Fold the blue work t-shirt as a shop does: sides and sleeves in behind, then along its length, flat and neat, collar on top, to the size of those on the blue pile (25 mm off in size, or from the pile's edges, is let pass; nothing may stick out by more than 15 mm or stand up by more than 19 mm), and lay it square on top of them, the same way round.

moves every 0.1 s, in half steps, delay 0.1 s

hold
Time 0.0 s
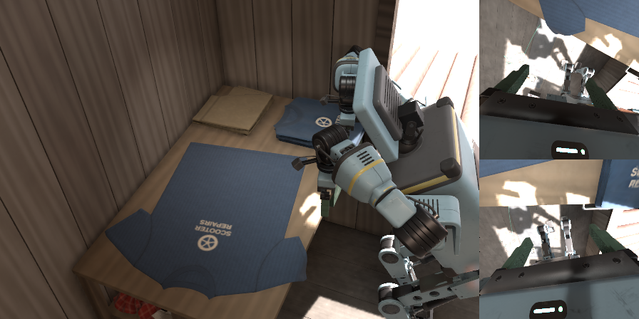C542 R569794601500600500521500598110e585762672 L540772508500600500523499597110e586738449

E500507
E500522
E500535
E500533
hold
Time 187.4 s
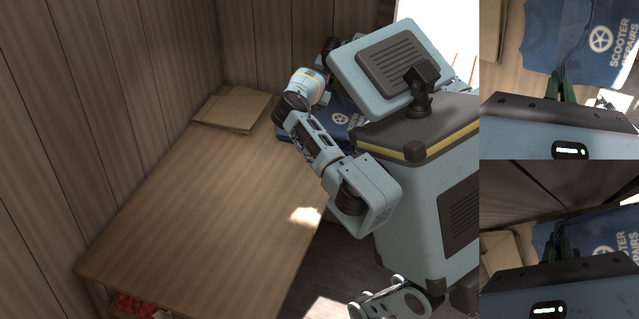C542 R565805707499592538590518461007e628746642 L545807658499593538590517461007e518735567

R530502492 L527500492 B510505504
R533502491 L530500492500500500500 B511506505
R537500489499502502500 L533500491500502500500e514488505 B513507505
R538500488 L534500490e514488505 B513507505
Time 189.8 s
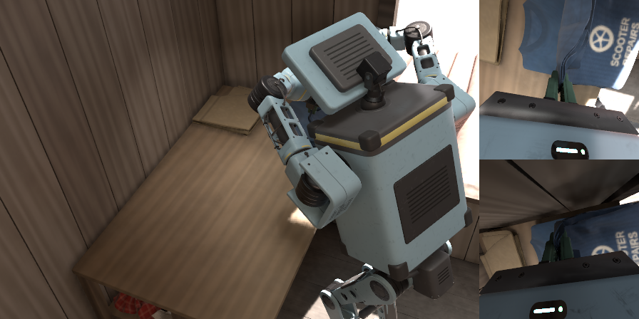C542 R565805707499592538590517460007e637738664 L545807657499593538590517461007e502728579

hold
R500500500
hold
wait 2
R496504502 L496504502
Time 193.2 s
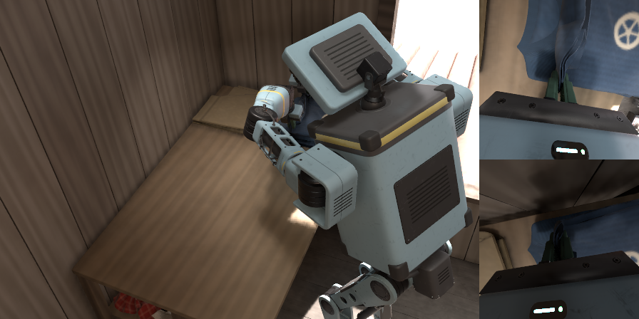C542 R546830715518594529592495460007e597757658 L526831666518594529591495460007e495756579

R500500500
hold
hold
hold
hold
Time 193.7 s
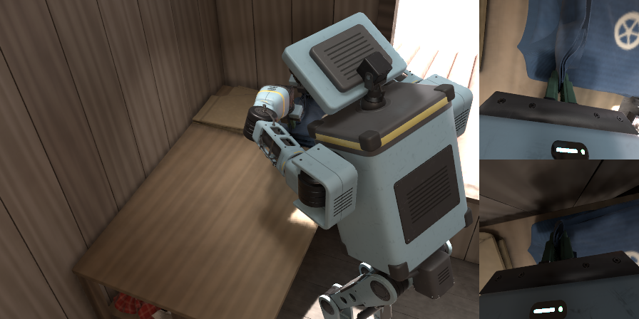C542 R546830715518594530591495460007e597757658 L526831666518594530591495460007e495756579

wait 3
R499502502 L498502503498500499500
R498502503498500499500 L495502503498502499500
R496504505497502498500 L493504505500502497500
R493504505498502496500 L491504505498500496500
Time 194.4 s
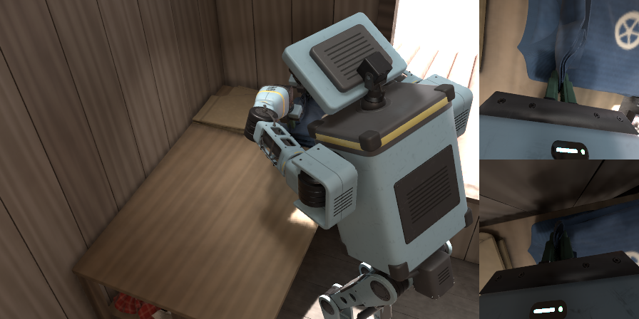C542 R546830716519594529591494459007e596757657 L526831666519594529591494459007e496757579

R493506505 L491506505498502496500
R493504505500500497500 L492506507498502496500
R497504508500502497500 L492506507
R496506505500502497500 L492504507498500499500
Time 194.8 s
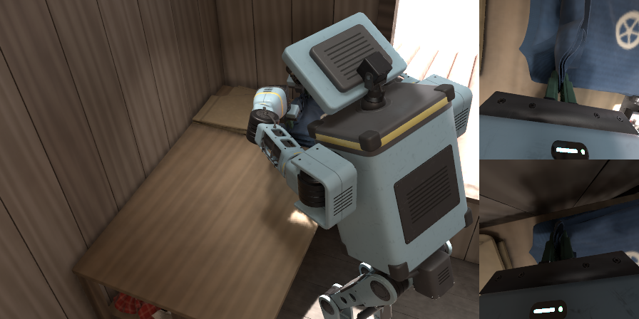C542 R544831717521594527591492458007e591760655 L524833668522594527590491458007e497760580

R496504505500502497500 L492504507500502497500
R495504503500500497500 L493504505
R496502502 L495504503498500499500
hold
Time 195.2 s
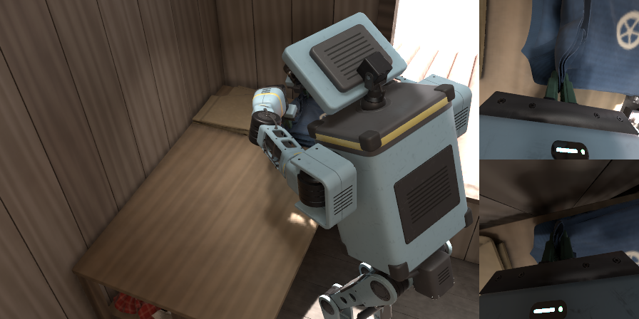C542 R544832717523594527590490458007e585763650 L522833669524593527590489457007e498762580

hold
hold
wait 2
R500502503
hold
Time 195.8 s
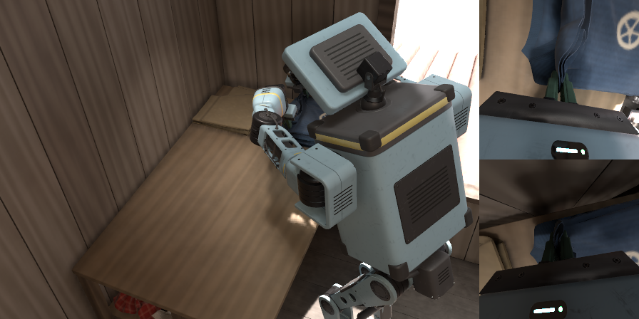C542 R544832717523594527590490458007e584763650 L522833669524593526590489457007e499762580

hold
hold
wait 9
R499500502500500500538 L500502500500500500538
hold
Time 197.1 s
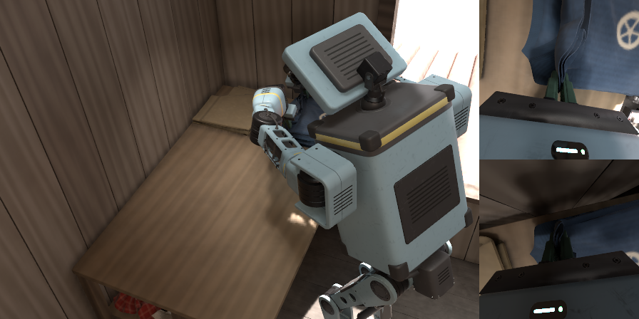C542 R544832718523594527590490458007e584764650 L522833669524593526590489457007e499762580

R500502500
hold
hold
hold
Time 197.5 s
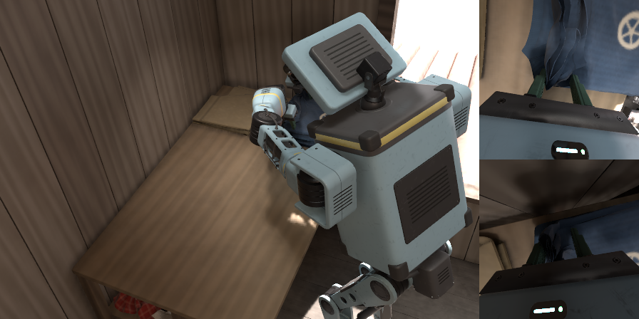C542 R544832718523594527590490458045e584764650 L522834669524593526590489457045e499762580

L500498500
R500496500 L500496500
R499494502 L499494502502500501500
R496494502502500504500 L495494503503500505500
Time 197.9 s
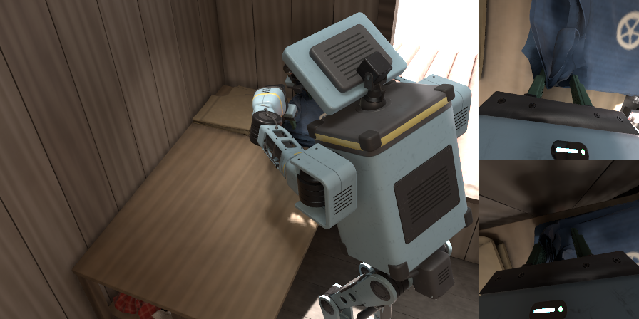C542 R544832718523594527590490458045e584764650 L522833669524594526590489457045e499762580

R490494503504500508500 L490494503504500508500
R489492507506500512500 L489494504504500511500
R488494506504500514500 L488494506506500515500
R485494506506500515500 L485492509508500516500
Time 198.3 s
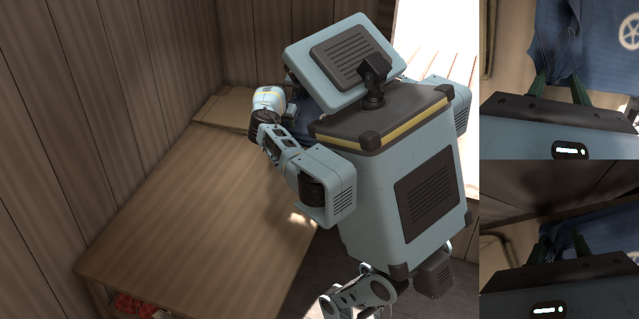C542 R542831719518594529590496457045e588761653 L521832669519594529590495457045e498760580

R482494506508500516500 L483492509508500516500
R482496506506500518500 L481496508509500517500
R481498508508500519500 L481498508509500517500e502478501
R480498509508500519500 L480498509508500519500
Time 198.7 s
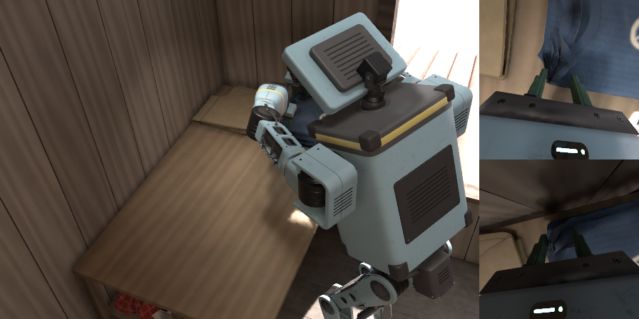C542 R539829720508594534590508457045e594758656 L517830671507594535590509457045e497756580

R478498508509500520500 L479496511509500520500
R480500509509500520500 L477500510509500520500
R477498510509498520500 L476498511509498520500
R473498512508498522500 L474498513509498520500e502502501
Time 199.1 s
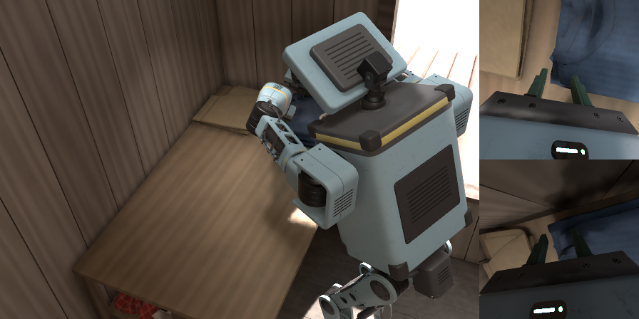C542 R534829722494591541587524458045e598757658 L513830673494591541587525458045e498753581

R472498513508500522500 L474498513509500520500e500506500
R474500513508500519500 L473500512508500519500e501508498
R474496510509500517500 L476494511509500517500e500506500
R482496506506500515500 L482496506508500516500
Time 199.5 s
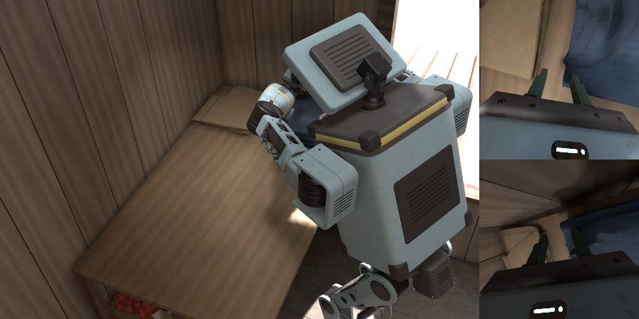C542 R529828725481586547583540460045e601758659 L507830676481586547583540461045e499753581

R488490506506498512500 L488488506506500512500
R491480505505498509500 L491478505505500509500
R493476502504500508500 L493476502504500508500e494492498
R496474502502500507500 L494476501502500507500e492496497
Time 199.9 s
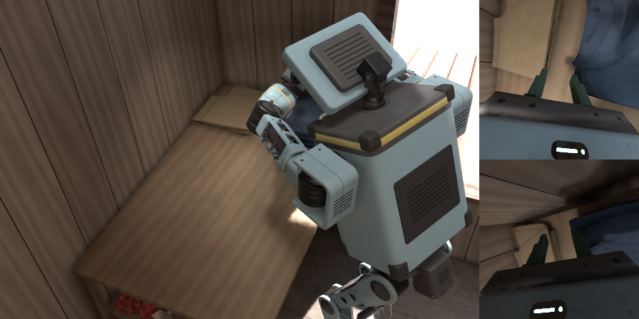C542 R525826727473582551579549463045e603758660 L504827678473582551579549463045e499752581

R497478500502500504500 L496478502502500504500e494496498
R497488500500500503500 L499488502502500504500e497496498
L500496500
L500500500500500500500
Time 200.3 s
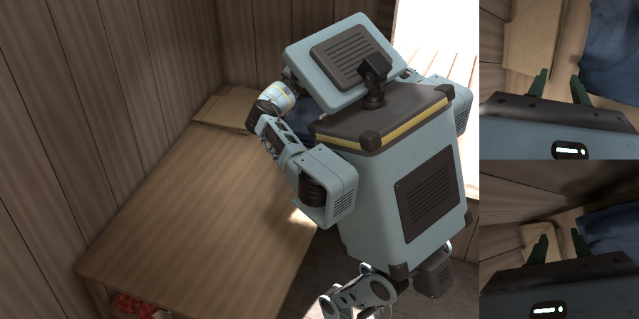C542 R525822727470580552577552463045e604755661 L503823678470580552577553464045e498751580

hold
hold
R505498497498500496500 L502498497497498498500
R508494493495498493500 L508494493492498494500
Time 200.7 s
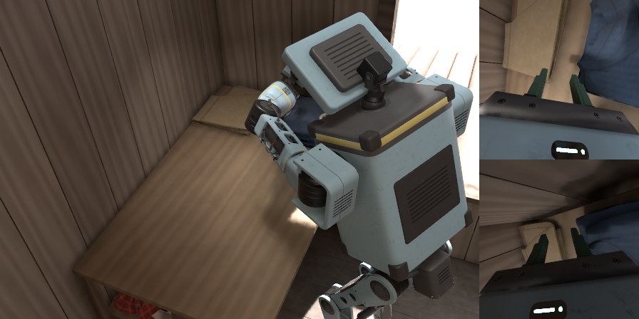C542 R525822727470580552577553463045e604755661 L503823678470580552577553464045e498751580

R511494493493498492500 L513494490488496493500
R512498491491498493500 L517498488486496492500
R515502491487498490500 L521504486485494490500
R516506490487496490500 L522508485485494490500
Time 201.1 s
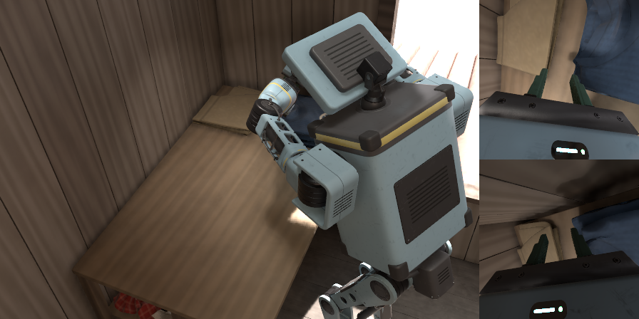C542 R527821725473584547580547462045e605754661 L506822676472585545580546462045e499751581

R514514488487496490500 L524514486483494492500
R513522490487498490500 L523518487484496495500
R509522492491498493500 L516522492488496496500
R505522494495498496500 L509522495
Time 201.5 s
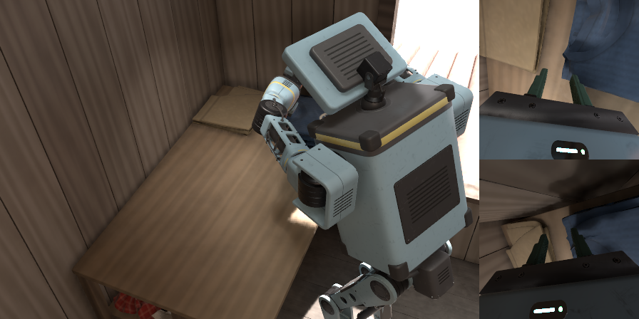C542 R530823723478590538584537460045e604755661 L510825673476591534584537460045e503754583

R502522497 L504520498497500498500
R501520498498500499500 L503518500
R500512500
R500504500 L498504499499498502500
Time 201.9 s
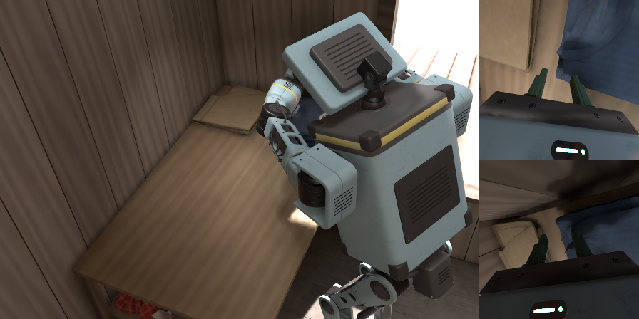C542 R531828722480591536585535460045e603758660 L512829672477593530585534460045e506757583

hold
L500500500500500500500
hold
hold
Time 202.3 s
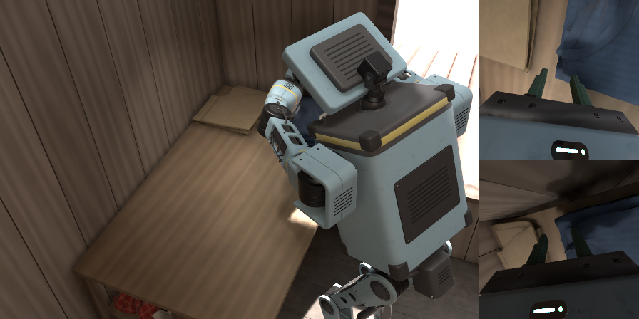C542 R531828722480591535585534460045e602758660 L512830672477593530585534460045e506757583

hold
R500502500 L500502500
hold
R500504500 L500504500
hold
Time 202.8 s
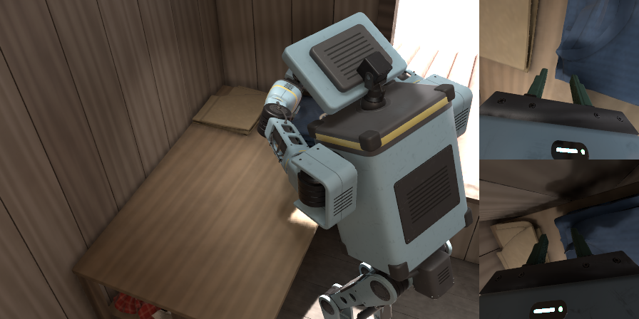C542 R530829722480591535585534460045e602758660 L512830672477593530585534460045e506758583

L500502500
R500502500 L500502500
L500504500
hold
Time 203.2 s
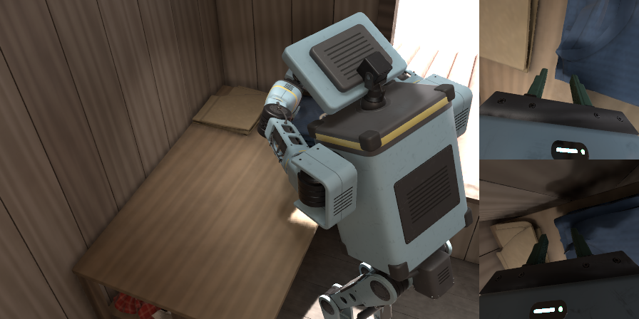C542 R531829722480591535585534460045e602759660 L512830672477593530585534460045e506758583

R500500500
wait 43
R500502500 L500502500
R500504500 L500504500
R500506500 L500506500
R500506500 L500506500
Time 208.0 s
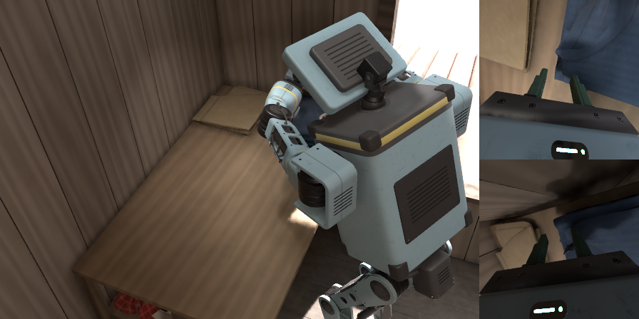C542 R531830722480591535585534460045e602759660 L512831672477593530585534460045e507758583

R500506500 L500506500
R500506500 L500506500
R500506500 L500506500
R500506500 L500504500
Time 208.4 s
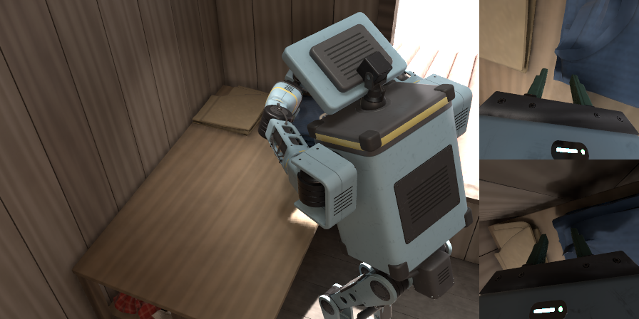C542 R531831722480591535585534460045e602760660 L512832672477593530585534460045e507759583

R500506500 L500504500
R500506500 L500506500
R498506499 L500506500
R498506499 L500506500
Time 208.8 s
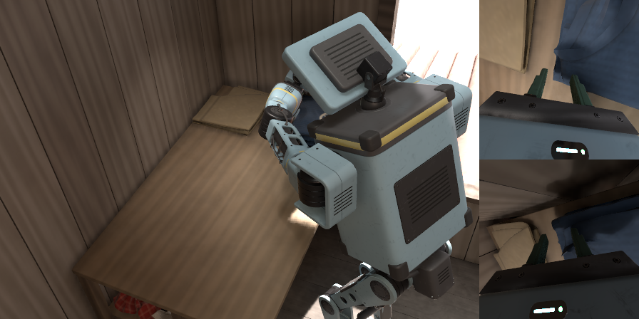C542 R531832722480591535585534460045e601761659 L512833672477593530585534460045e507760583

R500506500 L500506500
R500500500 L500500500
hold
hold
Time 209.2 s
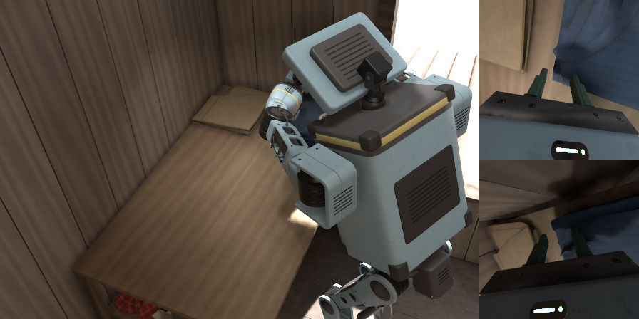C542 R531833722480591535585534460045e601761659 L512834672477593530585534460045e507761583

hold
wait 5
R500502500 L502502501
hold
L500504500
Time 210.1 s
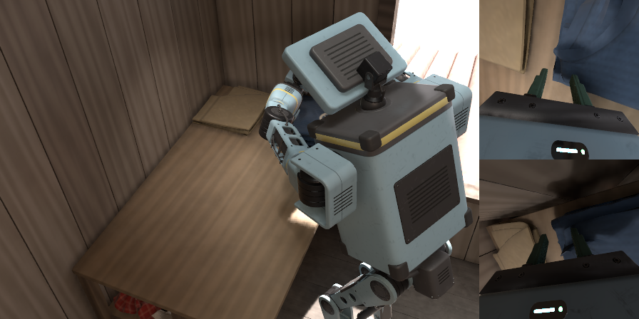C542 R531833722480591535585534460045e601761659 L512834672477593530585534460045e508761584

hold
L500504500
hold
R500502500
hold
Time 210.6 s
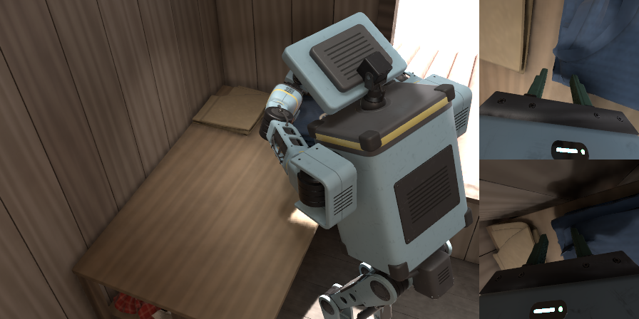C542 R531833722480591535585534460045e601761659 L512835672477593530585534460045e508761584

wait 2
R500502503 L497502500
R501502506 L496502502
R499502507 L493502502
R500500510 L493502502
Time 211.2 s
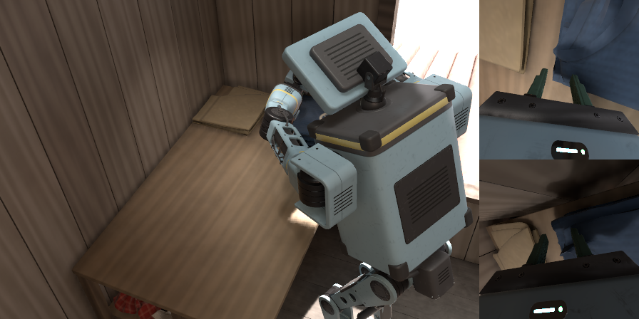C542 R531833723480591535585534460045e601761659 L512835672477593530585534460045e508761584

R501500511 L493502502
R501502511 L493500502
R500502510 L493502502
R500500510 L493502502
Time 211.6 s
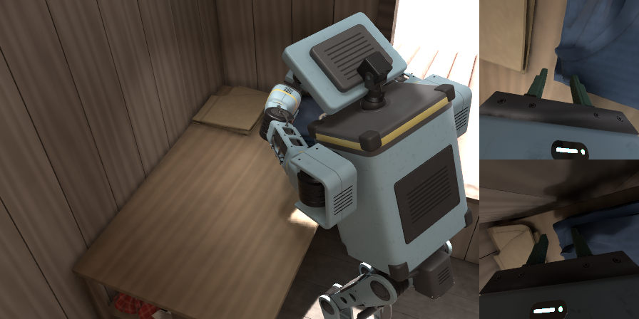C542 R531833724480591535585534459045e599762658 L510834672477593530585534460045e508761583

R499500507 L496502502
hold
hold
hold
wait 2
